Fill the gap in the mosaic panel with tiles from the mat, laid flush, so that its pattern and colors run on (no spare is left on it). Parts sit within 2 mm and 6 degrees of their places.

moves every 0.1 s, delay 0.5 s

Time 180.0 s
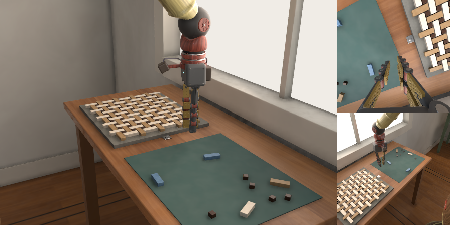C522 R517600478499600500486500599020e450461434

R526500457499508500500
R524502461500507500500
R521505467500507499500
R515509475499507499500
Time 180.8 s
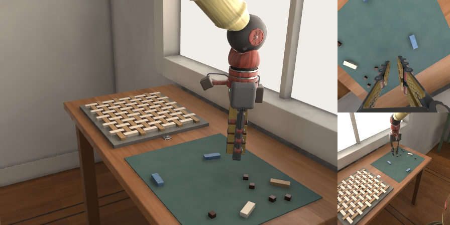C522 R541601443499600501508499600020e464465414

hold
hold
hold
hold
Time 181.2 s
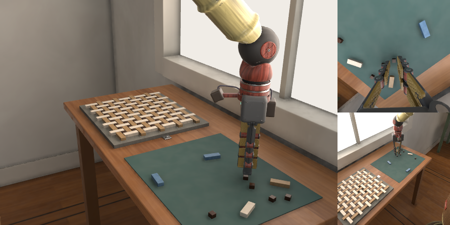C522 R547607435500600500518500598020e468470411

R498498501
hold
R498498501
hold
R498497500
hold
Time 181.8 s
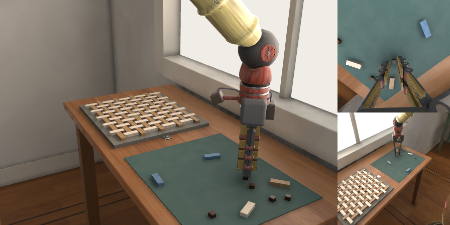C522 R547608435499600500518500598020e468471411

R499500500
R499504500
R499506500
R498505499
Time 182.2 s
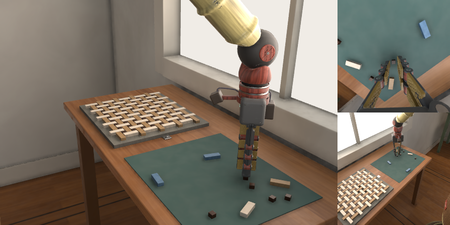C522 R546608435499600500518500598020e468471411

R498503499
hold
R499499500
R499498500500500499489
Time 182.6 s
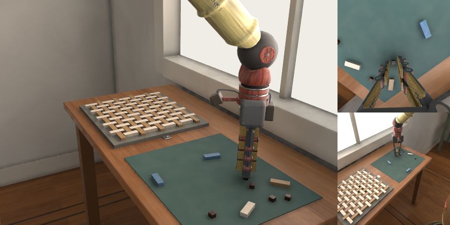C522 R546609435499600500518500598020e468472411

hold
Re506503502
hold
hold
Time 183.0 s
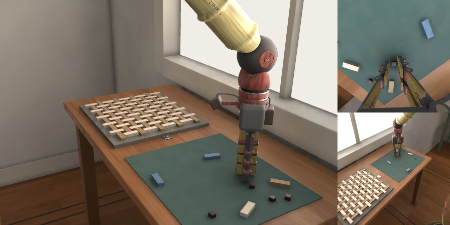C522 R546611435499600500518500598020e469473411

R499498500
R499498500500500500500
hold
R499498500500500500497
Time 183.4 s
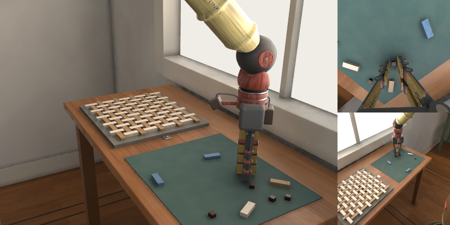C522 R546611435500600500518500598019e469473411

hold
hold
R498489500500499500500
R496481503500498500500
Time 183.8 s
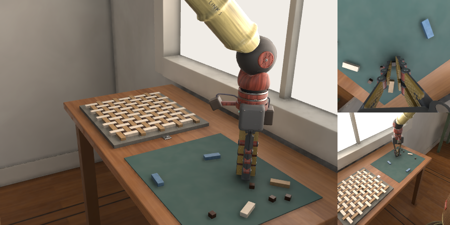C522 R546611435500600500518500598012e469473411

R490475512500496500500
R481476521500495500500
R474481532500493500500
R469489539500492500500
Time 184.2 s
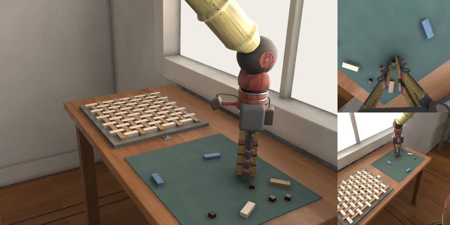C522 R546611435499600500518500598011e469473411

R466496541500492500500
R467498541500493500500
R467498541500493501500
R467498542500493501500
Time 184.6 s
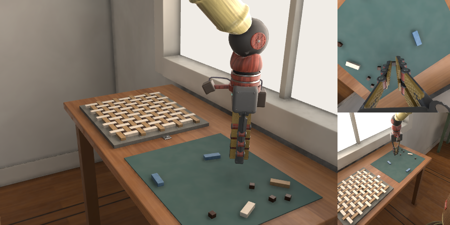C522 R542602440500600500513500599011e465466413

R466498542501492500500
R466498541501492500500
R466498541500493501500
R467498541500493501500
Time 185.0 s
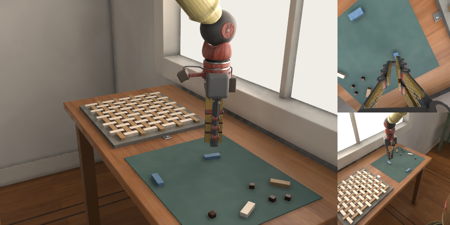C522 R529600457500600500502500600011e457461423

R467499541501492500500
R467498541501492500500
R467498541501492500500
R467498541501493501500
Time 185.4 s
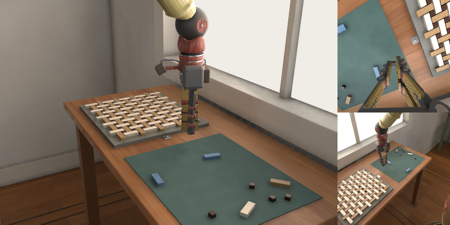C522 R513600478500600500489500599011e450459433

R467498541500493501500
R468498541500492500500
R468499541501492500500
R468500539501493501500
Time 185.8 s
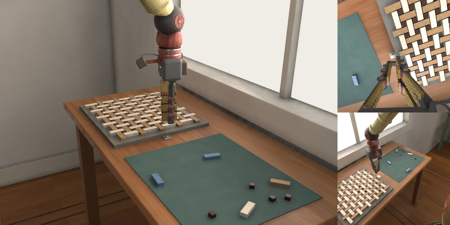C522 R499600496500600500477501597011e442458442

R472500535501493501500
R476503529501493500500
R482506522501493500500
R487508514501493500500
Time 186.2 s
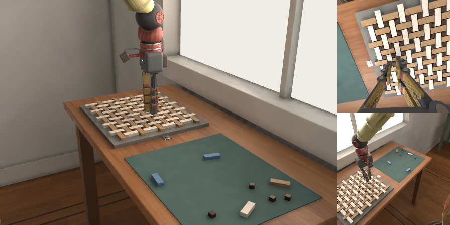C522 R484600514500600499466501594011e434460452

R494508507501495500500
R499505501
R500503498
hold
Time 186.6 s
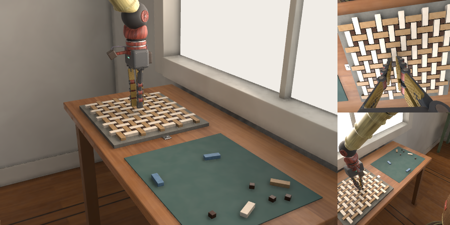C522 R473602529500600499457501590011e428464461

hold
hold
hold
hold
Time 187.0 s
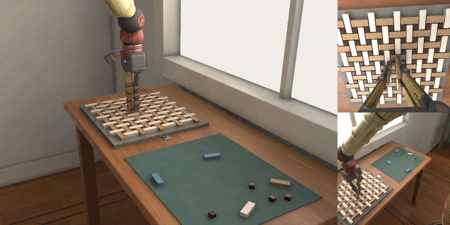C522 R470605532500600500451500587011e426467464

R501498498
R502498497
hold
R500498498500499500500
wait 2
R500500499
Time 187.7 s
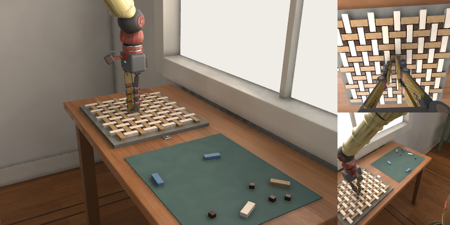C522 R470606532500600500451500587011e427467464

R500502499
R500503499
R500502499500500500505
hold
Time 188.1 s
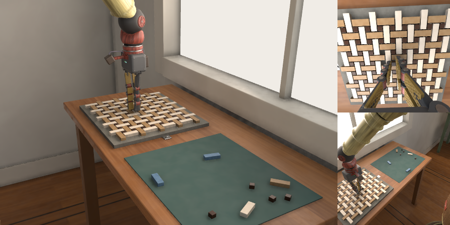C522 R471606531500600500451500587011e427467464

hold
hold
hold
hold
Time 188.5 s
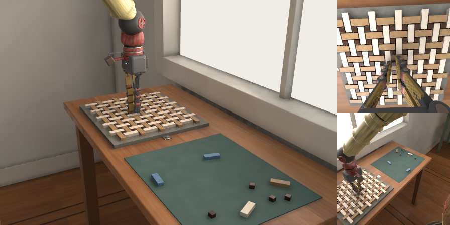C522 R471607532500600500451500587011e427468464

hold
hold
R497496503
R495494507
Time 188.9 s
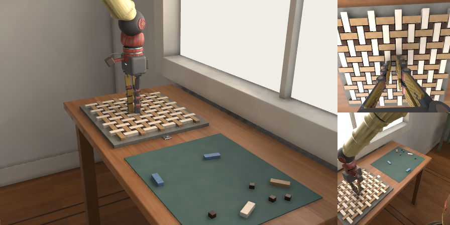C522 R471607532500600500451500587016e427469464

R496496507
R498500503
R499502500
R500501499
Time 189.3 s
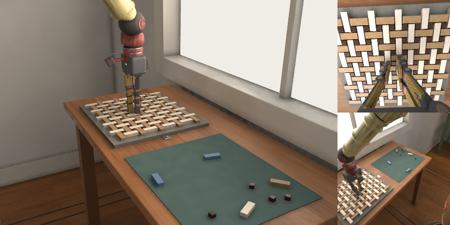C522 R471607532500600500451500587017e427469464

R500500498
hold
hold
R500491497500501500504
